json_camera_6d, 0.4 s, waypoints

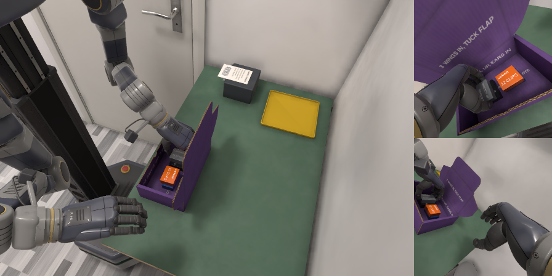R -173 174 604, 38 44 81, 88 -45 -18, 54, tips 15 12 125, 21 81 125, 4 81 125, -13 82 122, -28 84 109. L -83 55 869, -2 59 81, -94 -29 19, 52, tips 15 -12 125, 21 -79 125, 4 -79 126, -13 -74 122, -27 -75 110. Base. Camera 1605, 2 -59 -81
{"right": {"position": [-0.173, 0.174, 0.604], "rotation": [-0.285, -0.781, 0.555, 0.878, -0.446, -0.176], "gripper": 0.054, "thumb": [0.015, 0.012, 0.125], "index": [0.021, 0.081, 0.125], "middle": [0.004, 0.081, 0.125], "ring": [-0.013, 0.082, 0.122], "little": [-0.028, 0.084, 0.109]}, "left": {"position": [-0.083, 0.055, 0.869], "rotation": [-0.342, 0.756, -0.558, -0.939, -0.286, 0.188], "gripper": 0.052, "thumb": [0.015, -0.012, 0.125], "index": [0.021, -0.079, 0.125], "middle": [0.004, -0.079, 0.126], "ring": [-0.013, -0.074, 0.122], "little": [-0.027, -0.075, 0.110]}, "base": [0.000, 0.000, 0.000]}

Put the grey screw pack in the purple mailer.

{"right": {"position": [-0.173, 0.174, 0.604], "rotation": [-0.285, -0.781, 0.556, 0.878, -0.446, -0.175], "gripper": 0.054, "thumb": [0.014, 0.012, 0.125], "index": [0.021, 0.082, 0.125], "middle": [0.004, 0.081, 0.125], "ring": [-0.013, 0.082, 0.122], "little": [-0.028, 0.084, 0.109]}, "left": {"position": [-0.083, 0.056, 0.870], "rotation": [-0.342, 0.756, -0.558, -0.940, -0.287, 0.187], "gripper": 0.064, "thumb": [0.015, -0.005, 0.125], "index": [0.021, -0.087, 0.125], "middle": [0.004, -0.087, 0.126], "ring": [-0.013, -0.085, 0.122], "little": [-0.027, -0.085, 0.110]}, "base": [0.000, 0.000, 0.000]}
